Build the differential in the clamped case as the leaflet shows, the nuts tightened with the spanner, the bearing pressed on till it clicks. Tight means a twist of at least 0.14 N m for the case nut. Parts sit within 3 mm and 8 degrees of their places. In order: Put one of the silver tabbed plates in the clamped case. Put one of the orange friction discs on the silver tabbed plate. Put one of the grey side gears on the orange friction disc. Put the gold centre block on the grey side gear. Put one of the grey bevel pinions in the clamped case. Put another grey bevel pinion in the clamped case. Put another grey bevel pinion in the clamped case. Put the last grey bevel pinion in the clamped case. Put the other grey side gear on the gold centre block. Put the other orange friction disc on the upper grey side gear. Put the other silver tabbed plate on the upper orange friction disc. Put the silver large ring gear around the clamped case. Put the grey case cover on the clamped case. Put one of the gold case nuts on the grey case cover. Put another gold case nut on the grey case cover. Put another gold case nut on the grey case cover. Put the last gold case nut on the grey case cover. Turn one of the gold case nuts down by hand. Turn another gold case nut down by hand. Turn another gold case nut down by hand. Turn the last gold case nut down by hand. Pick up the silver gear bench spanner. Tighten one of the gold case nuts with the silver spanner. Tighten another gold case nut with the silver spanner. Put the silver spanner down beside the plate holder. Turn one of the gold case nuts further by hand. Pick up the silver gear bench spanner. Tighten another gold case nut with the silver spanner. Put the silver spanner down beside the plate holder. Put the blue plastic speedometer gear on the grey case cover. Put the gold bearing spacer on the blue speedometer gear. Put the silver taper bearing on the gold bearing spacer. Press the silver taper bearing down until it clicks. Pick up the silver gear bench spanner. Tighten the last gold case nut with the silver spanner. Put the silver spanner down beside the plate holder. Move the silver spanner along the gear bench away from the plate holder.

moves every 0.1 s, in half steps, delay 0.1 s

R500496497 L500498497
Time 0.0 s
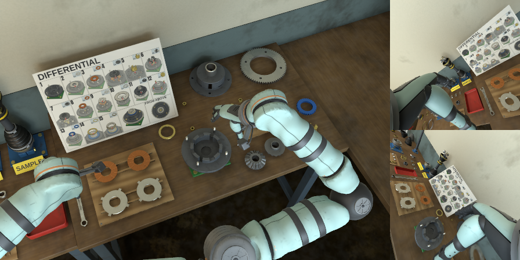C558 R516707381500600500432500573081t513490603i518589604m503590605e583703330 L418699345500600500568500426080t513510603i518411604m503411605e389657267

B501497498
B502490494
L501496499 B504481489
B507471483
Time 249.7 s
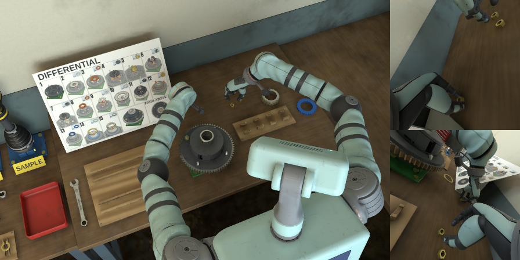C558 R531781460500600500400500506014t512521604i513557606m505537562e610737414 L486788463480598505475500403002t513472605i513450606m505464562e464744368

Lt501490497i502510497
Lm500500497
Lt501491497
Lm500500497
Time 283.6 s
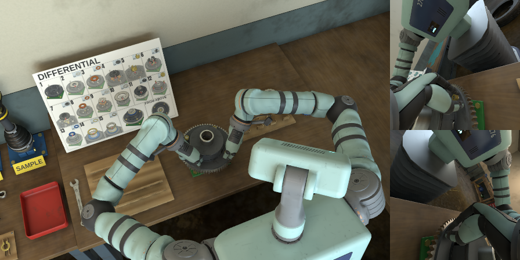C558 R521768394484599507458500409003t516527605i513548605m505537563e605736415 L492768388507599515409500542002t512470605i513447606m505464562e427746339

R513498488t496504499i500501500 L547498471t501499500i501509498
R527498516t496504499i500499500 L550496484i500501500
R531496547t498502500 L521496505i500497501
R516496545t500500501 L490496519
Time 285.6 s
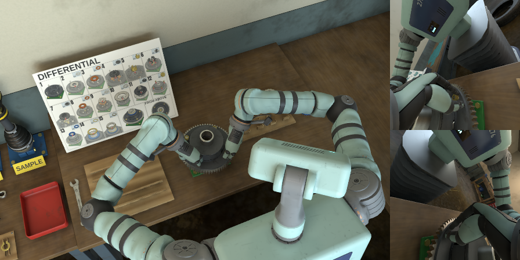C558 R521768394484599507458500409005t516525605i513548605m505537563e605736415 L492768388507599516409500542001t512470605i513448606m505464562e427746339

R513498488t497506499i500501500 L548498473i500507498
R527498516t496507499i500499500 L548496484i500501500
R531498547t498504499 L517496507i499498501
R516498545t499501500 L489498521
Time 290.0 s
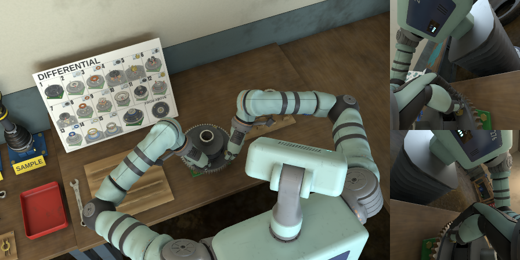C558 R525768398484598507459500409000t512531604i513549606m505537563e610736414 L498768386507599516409500542000t515469605i514454605m506464563e429747341

R491498516t500499500 L473498521t498501499i500498500
R477498489 L464498519t495504500
R477498472 L464498516t493505500
R481496464i499507501 L473498506t497502500i500505499
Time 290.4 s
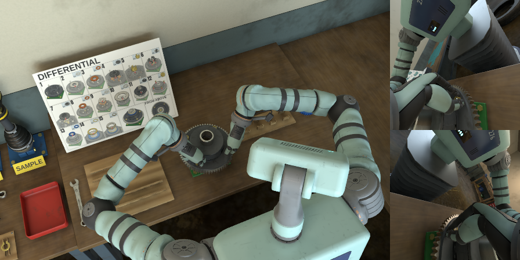C558 R523769398484599507459500409000t512530605i515541604m505537563e607736415 L493768389507599515409500543003t513469604i513442607m506464563e428746340

R478496463i498509502 L485500486t500500501i500511498
R483498472 L494500481i500513498
R491498484t497505499i500501500 Li501508498
Rt495505499 L500498494i500501500
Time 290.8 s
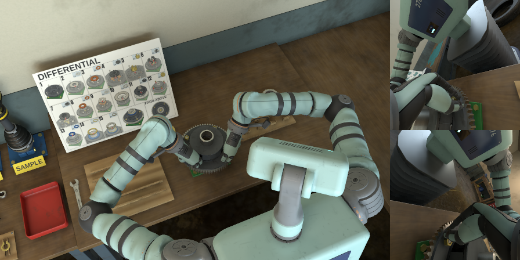C558 R520768393485599507458500409001t517529605i513549605m505537563e605736415 L491768387507598516409500542000t512470605i514454605m506464563e426746338

Rt494503499i500499500 Li500498500
hold
R510498499t500499500 L517496492
R524498503 L548496481
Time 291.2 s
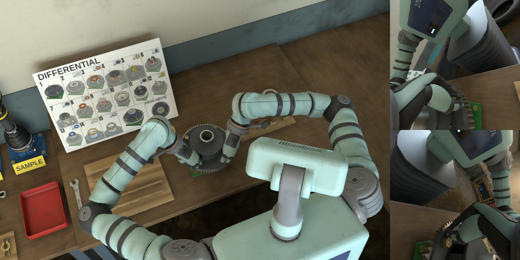C558 R520769393484599507458500409000t511532604i513548605m505537563e605736415 L493768386507599516409500542000t512470605i514452605m506464563e426746338

R531496520 L549496489
R530496548 L519498510
R513498547 L489498521
R489498515 L472498520
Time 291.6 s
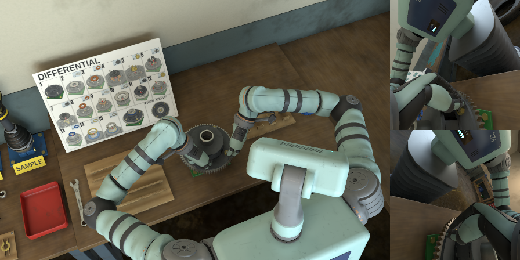C558 R525768400484598507459500409000t512531604i513548605m505537563e610736414 L498768387507599515409500542000t517465604i514452605m506464563e429746341

R478498487 L465498518t495505500
R479498473 L464498516t494506500
R478498466i498506502 L473498506t497502500
R478498463i498509502 L487500488t499500500i500511498
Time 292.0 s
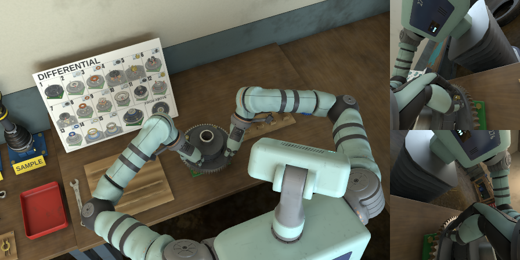C558 R522768396484598507459500409000t514529605i514546605m505537563e606736415 L492768389507599515409500543005t512470604i513442607m506464563e427745340

R493498474i499503501 L513502475t501499500
R513498491 L547500471i500509498
R527498516t496504499i500499500 L549496483i500501500e520516520
R531496547 L519494507i500499500
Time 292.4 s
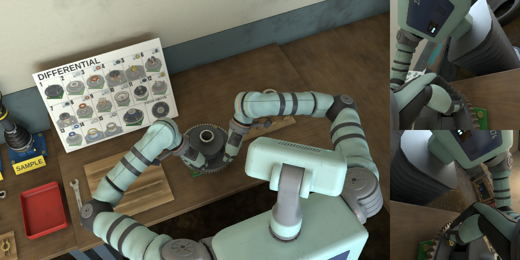C558 R523768395484598507458500409000t513530604i513549606m505537563e608736415 L498769385507598516409500542000t513470604i514454605m506464563e428747341

R516498545t500501500 L489496521i500498500
R489498515t500499501 L473498521
R477498486 L465498518t495504501
R479498473t501499500 L462498518t493505501
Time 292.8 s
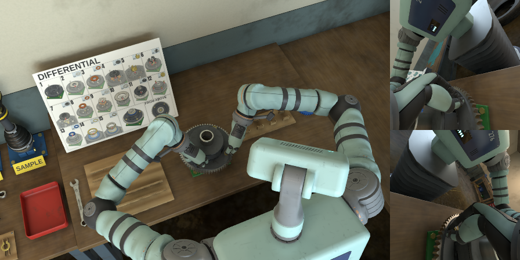C558 R523769399484599507459500409000t512530605i515542604m505537563e608736415 L494768388507599515409500542000t515468604i513448606m506464563e428746341

R481496466i499506502 L471498507
R479498465i498508502 L487500488t499501500i500511498
R490498474t499503499i499503501 L513502475t501500501
R513498488t497506499 L547500471t501499500i500508498
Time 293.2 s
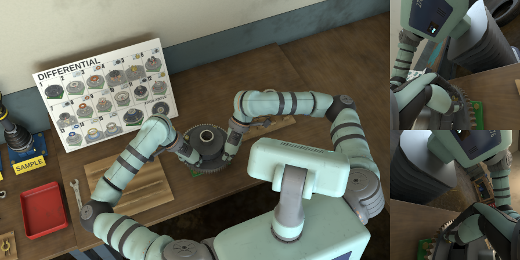C558 R520768393485599507458500409004t516526605i513549606m505537563e605736415 L493769387507598516409500542000t512470604i513452605m506464563e427746339

R527498516t495506499i500499500 L548496484t501499500i500501500
R531496547t498503499 L519496507i500499500
R516498545t499500500 L490496519
R489498515t500499500 L473498521i500499500
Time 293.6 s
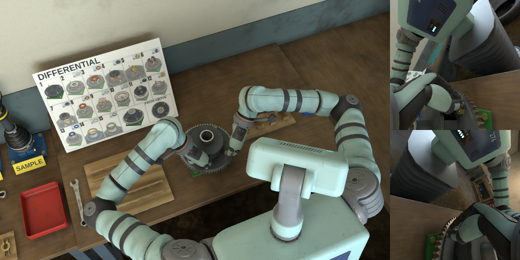C558 R525768400484598507459500409000t512531604i513548606m505537563e610736414 L498768387507599516409500542000t517466604i514453605m506464563e429746341

R477498489t501499500 L464498519t495504501
R479498473 L462498518t493506501
R479496465i499507501 L473500506
R478498463i498509502 L487500488t499501500i500511498
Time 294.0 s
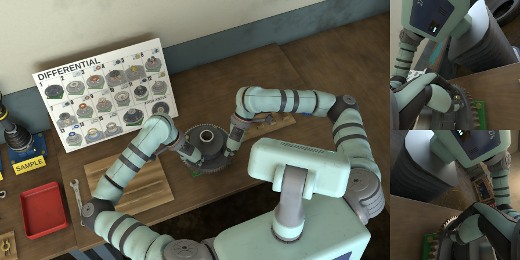C558 R522768396484598507459500409000t514528605i514545605m505537563e606736415 L492768389507599515410500543005t511470604i513442607m506464563e427745340

R491498475 L511500477t501499500i500513497
R515498489t496505499i500501500 L545498473i500509498
R529498514t495504499i500499500 L549496483i500501500
R531496547 L519496507i500498501
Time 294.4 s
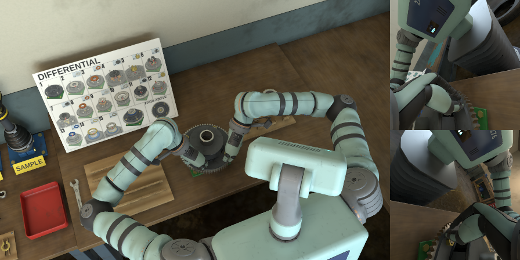C558 R523768395484598507458500409000t513531604i513549605m505537563e608736415 L498768385507598516409500542000t512470604i514455605m506464563e428746341

R514498546t499500500 L490498519
R489498515t501499500 L473500521
R477498486 L464500519t495505501
R479498473 L462498518t493506502e497502494
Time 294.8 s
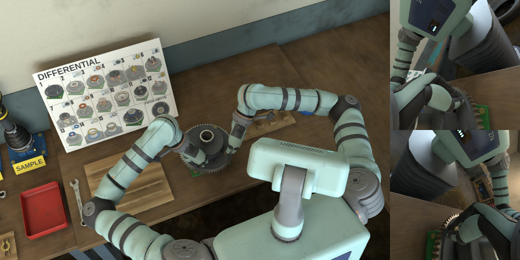C558 R523769399484599507459500409000t512531604i515542604m505537563e608736415 L494768389507599515409500542000t515468604i514448607m506464563e428745341

R481496466i498506502 L473500506
R479498465i498508502 L487500488t500501500
R492498473 L511500477t501499500i500513497
R513498488t496505499i500501500 L545500473i500508497
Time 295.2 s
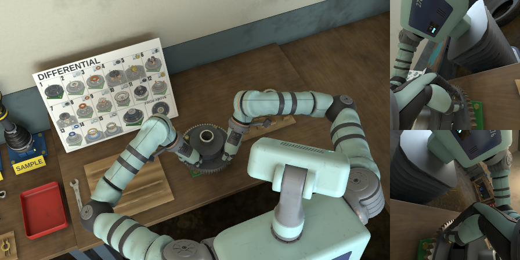C558 R520768393485599507458500409003t516527605i513549605m505537563e606736415 L493768387507598516409500542000t512470605i514452606m506464563e427746339

R527498516t496505499i500499500 L549496483i500501499
R531496547t498502500i500499500 L521496505
R516496548t500500501 L490498519i499497501
R491498516t501499500 L471498521t498501500i500498501
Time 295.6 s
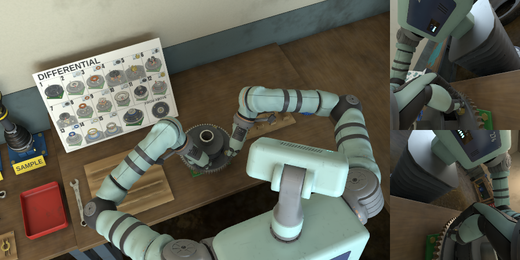C558 R525768400484598507459500409000t512531605i513548605m505537563e610735414 L498768387507599515409500542000t517465604i514453605m506464563e429747341

R477498486 L464498519t495505501
R477498472 L462498518t494506501
R481498466i499506502 L473498506i500504499
R479498465i498509503 L487500488t500501500i500511498
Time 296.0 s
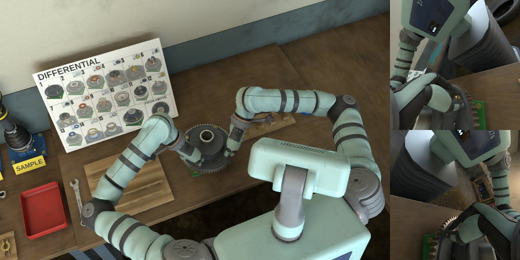C558 R522768396484598507459500409000t514528605i514546605m505537563e606736415 L492768389507599515409500542005t512470605i513442607m506464563e427745340

R490498474t499502500i499504501 L513502475t501499500i501514497
R513498488t496505499i500501500 L547500471i501508498
R527498516 L548496484i500501500
R531496547i500499500 L519494507i499498501
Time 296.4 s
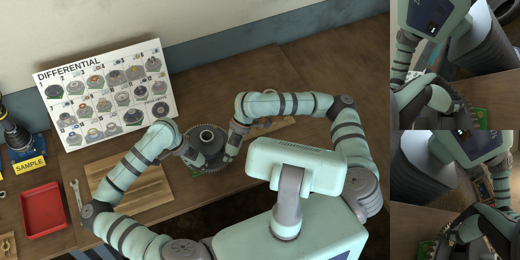C558 R523768395484598507458500409000t513531604i513549605m505537563e608736414 L498769385507598516409500542000t513470605i514454605m506464563e428747340

R517498546t499500500 L490496519
R492498515t500499500 L473498521i500499500
R477498486 L465498518t494503500
R477498472t501500500 L464498516t493505501
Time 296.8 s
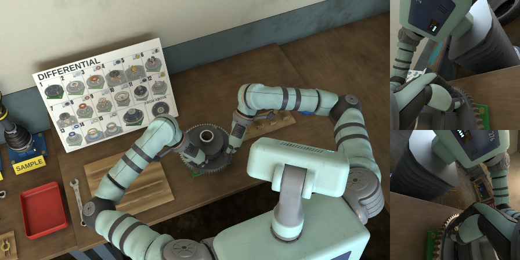C558 R523769399484599507459500409000t512530604i515543604m505537563e608736414 L494768388507599515409500542000t514468604i513448607m506464563e428745341

R478496466i499506501 L471500507t497502500
R478496463i498510503 L484500488t500501500i500510497
R490498474i499504501 L511500477t501500500i500514497
R513498491t496504499i500501500 L547500471i500509497e514518509
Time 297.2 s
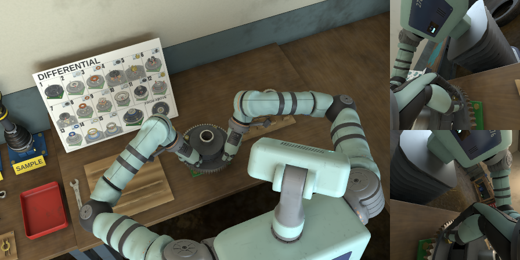C558 R520768393485599507458500409002t516529605i513549606m505537563e605736415 L493768387507598516409500542000t512470604i513452605m506464563e426745339

R530498516t495503499 L549496483i500501500
R533496546t498501500i500499500 L519496507i500498501
R514498546 L495496518
R491498516t501499500 L482498516
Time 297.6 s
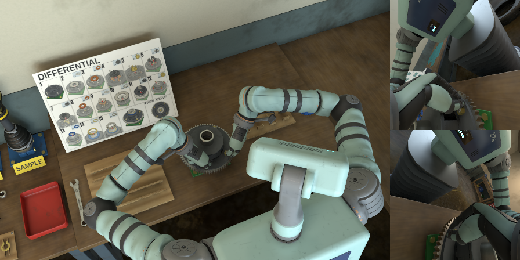C558 R525768400484598507459500409000t512531604i513548606m505537563e610735414 L498768387507599515409500542000t517467604i514453605m506464563e429747341

R479498492 L478498506t495503501i500499500
R483498483i500501500 L481498490t493505501
R494498481 L497498479t494504501
R507496478i498509502 L523498474t498502500
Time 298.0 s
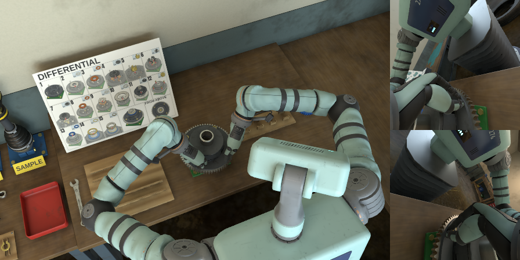C558 R523769398484599507459500409000t513530604i514543604m505537563e608736414 L496768386507598516409500542000t512470605i514452605m506464563e427746339

R506496471i498508502 L529498479t501500500
R495496459i499502500 L519496488
R489498461i500499500
hold
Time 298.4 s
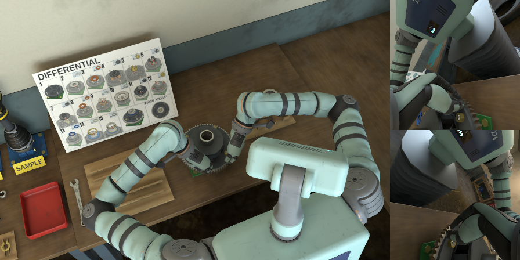C558 R522769391484598507458500409000t513530604i513549605m505537563e607736415 L500768383507598516409500542000t512470605i514452605m506464563e428747340

hold
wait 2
R500496497
L500498497
hold
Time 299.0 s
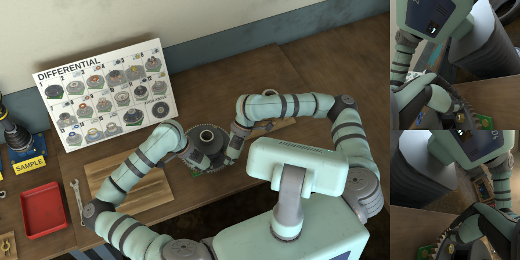C558 R522768391484599507458500409000t513530604i513548605m505537563e607736415 L500768383507599516409500542000t512470605i514452605m506464563e428747340

hold
R516498542 L495498515
R527498575 L487498530
R510498547 L481496527
R487498504 L478498517
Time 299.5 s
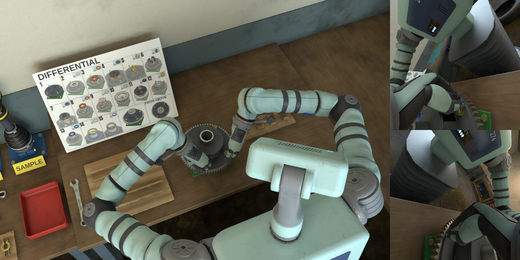C558 R525768400484598507458500409000t513530604i513548605m505537563e610735414 L498768387508599515409500542000t517465603i514452605m506464563e428746341

R478498482 L477498499t494506502
R484498476 L484498482t493505501
R497496476i498507502 L511498474t497502500
R507496475t500501500i498510503 L537498472t499500500
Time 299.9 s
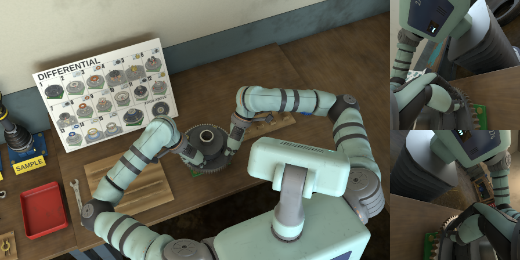C558 R523769397484599507459500409000t513530604i515542603m505537563e608736415 L495768386507599516409500542000t512470605i514451605m506464563e427746339

R503496468 L531496480t501499500
R494496463i500501500 L515496492
R493498474i500499500
hold
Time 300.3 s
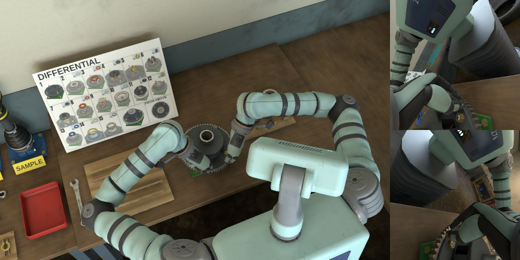C558 R522768391484598507459500409000t513531604i513549605m505537563e607736415 L500768383507598516409500542000t512469605i514451605m506464563e428747340

hold
hold
hold
R515496540 L492496515
R524496575 L484498530
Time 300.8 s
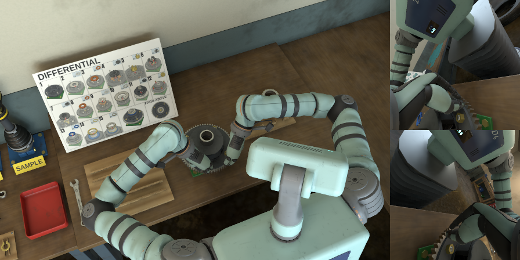C558 R522769392484598507459500409000t513531604i513548606m505537563e608736414 L499768383507598516409500542000t512469605i514451605m506464563e428746340

R510498550 L479498530
R487498504 L472498523
R477498477 L467498517t494507501
R480498469 L467498511t495505501e497502494
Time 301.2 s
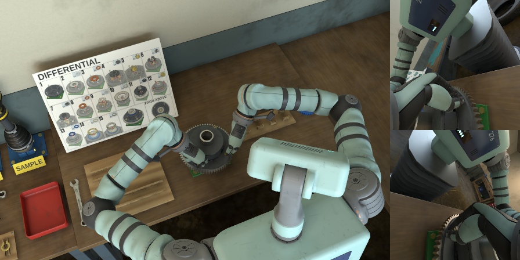C558 R523769399484599507459500409000t513531604i514543604m505537563e608735415 L494768389508599515409500542000t515468604i514447606m506464563e427745340

R479496465i499507502 L479500497t498502500i500508498
R482498468i499506501 L498502480t500499500i500513497
R502498482i499502500 L530500473t501499500i501514497
R523498501t495506499i499500500 L554496476i501505499
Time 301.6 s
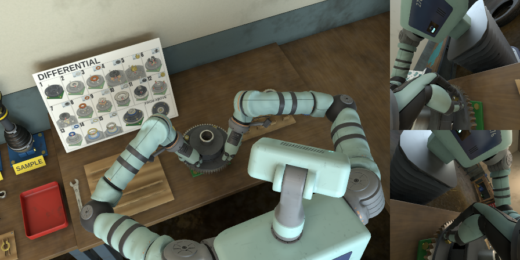C558 R520768393484599507458500409004t516527605i513549605m505537563e606736415 L493769387507599516409500542000t512470605i513451605m506464563e427746339

R531496531t496504499i500499500 L537496494i500499500
R525496552t499501500 L505496514
R502498533 L480498520i499498501
R482500500t501499500 L468498521t495503500
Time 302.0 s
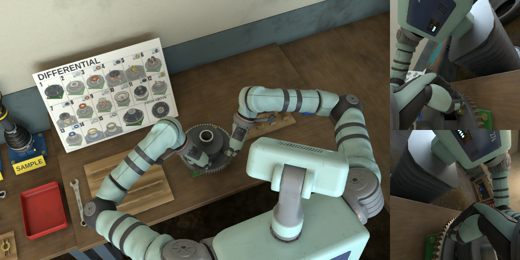C558 R525768400484598507458500409000t512531604i513548605m505537563e610735414 L498768387507599515409500542000t518465603i514453605m506464563e429746341

R477498477 L462498518t493506501
R479496468i499503501 L465498512t494504500
R478496463i498508502 L479500497t499501500i501508498
R482498468i498508502 L497500481i502514497
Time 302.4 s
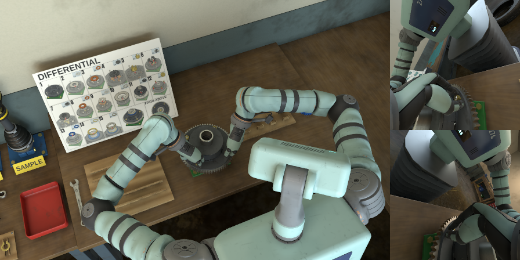C558 R522768396484598507459500409000t514529605i514545605m505537563e606736415 L492768389508599515410500543006t511470604i512440608m506464563e427745339

R502500482i500502501 L528500475i502515496
R521500500t496509498 L552498475t501499500i500506498
R530498530t497509498i500499500 L536496492i500499500
R525496552t499503499 L502496514i499497501
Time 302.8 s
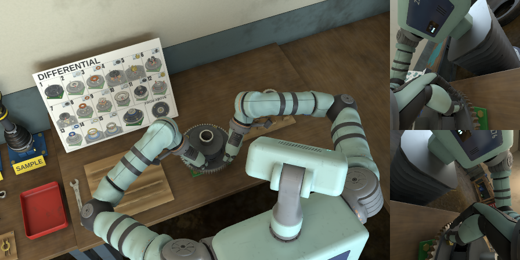C558 R523769395484598507459500409001t513530604i513549606m505537563e609735414 L498769385507598516409500542000t513470604i514455604m506464563e428746341

R504496531 L480498523
R483498499t501499501 L469498520
R476498479 L462498518t493508503
R479498471 L467500514t493507502
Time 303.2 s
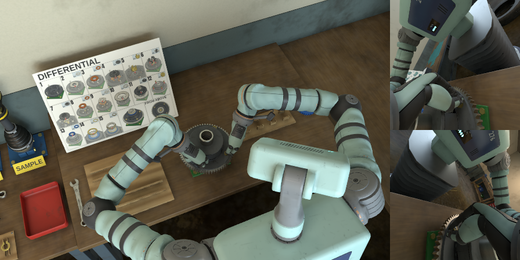C558 R523768399484599507459500409000t512531604i514544604m505537563e608735414 L495768388507599515409500542000t515466604i513448606m506464563e428745340

R479498465i498507502 L479500497t498503501i501507499
R482498468t500500499i499506501 L495500480t501500500i501513498
R502498482i500501500 L528500475i501514497e506516500
R521498500t496509497 L554498476i500505499
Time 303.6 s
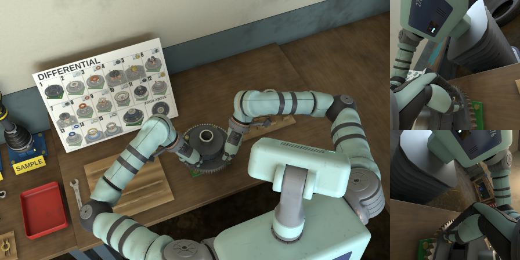C558 R520768394485599507458500409009t516522606i513549605m505537563e606736415 L493768387507599516409500542000t512470605i513452606m506464563e427746339

R530498530t496509497 L536496495i500499500
R525496552t499503499 L502496514
R504498531t500500501 L480498520
R483498499 L468498521t495502500i500499500
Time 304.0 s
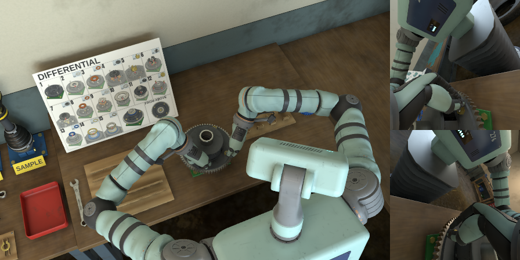C558 R525768400484598507458500409000t512532603i513548605m505537563e610735414 L498768387507599515409500542000t518465604i514453605m506464563e429747341

R476498479t501499501 L461498519t493507502
R479498471 L467498514t494506501
R479496465i498506502 L479500497t498502500i500508498
R482498468i498506502 L495500480t501500500i501513497
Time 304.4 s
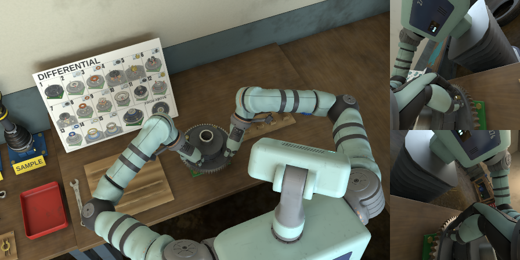C558 R522768396484598507458500409001t514528605i514546605m505537563e606736415 L492768389508599515410500543005t511470605i513441607m506464563e427745339

R502498482i499502501 L530500473i501514497
R523498498t496509498i500500499 L554498476i500505499
R530498530t496509497i500499499 L536496495i500499500
R525496552t499503499 L504496513
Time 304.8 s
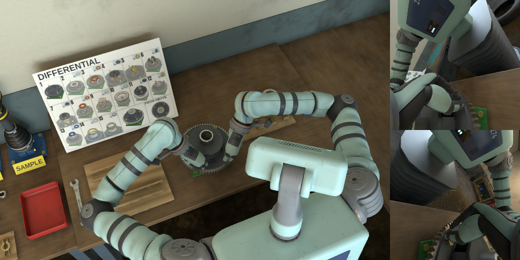C558 R523768395484598507459500409000t513530605i513548605m505537563e609735414 L498769385507599516409500542000t513470605i514455605m506464563e428746341

R502498533t500499500 L486498518
R482500500t501498501 L481498512t495502501
R481498485 L480498496i499499501
R488496484 L485498484t492508502
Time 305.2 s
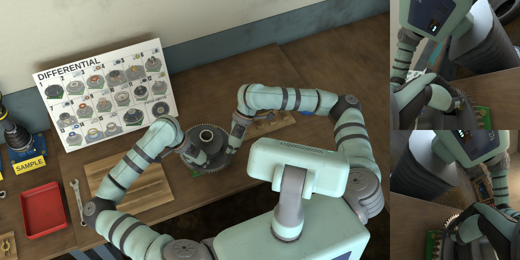C558 R523769399484599507459500409000t512531604i514543603m505537563e608735415 L496768387507599516409500542000t517464603i514452605m506464563e428746340

R500496482 L508498476t495505500
R510496475i498508503 L530498476t499501500
R503496465i499505502 L526498484t501499500
R491496457i500501501 L512496492t502499500
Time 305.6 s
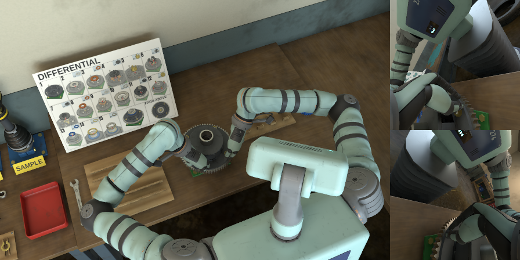C558 R524768396484598507458500409000t513530605i513548605m505537563e609735414 L499769383507598516409500542000t511470605i513452606m506464563e428746340

R489498470
hold
L500498500
hold
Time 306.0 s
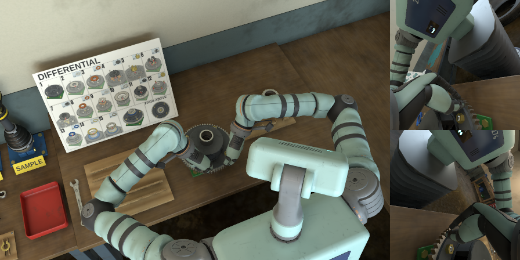C558 R522768391484599507458500409000t513530605i513549606m505537563e607736415 L499768383507598516409500542000t513470605i513452606m506464563e428746340

hold
hold
R515498540 L494498514
R527498575 L487498530
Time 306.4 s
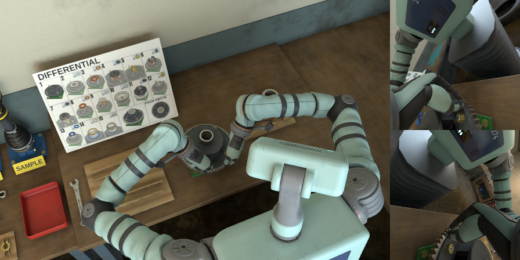C558 R523768394484599507459500409000t513530605i513548606m505537563e608736414 L499768384507598516409500542000t513470605i513452606m506464563e428746340

R510498550 L481498527
R486498505 L476498516
R478496482 L476498500t493508502e493504490
R484496476 L484500485t492510503
